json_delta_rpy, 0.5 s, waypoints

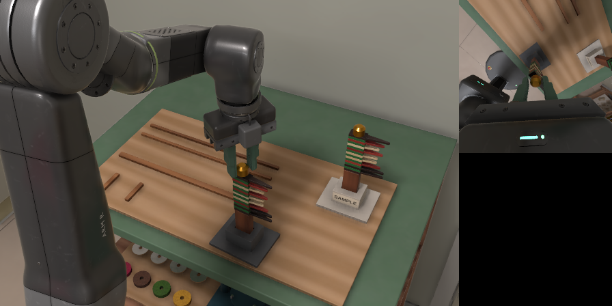R 470 -85 1034, 0 -1 -100, 71 -71 0, 28. Base. Camera -165 -300 1655, 70 26 -66, 31 -95 -4

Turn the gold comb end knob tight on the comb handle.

{"arm": {"position": {"x": 0.1, "y": -0.1, "z": -0.2}, "rotation": {"roll": 0.4, "pitch": -0.1, "yaw": 64.4}}}
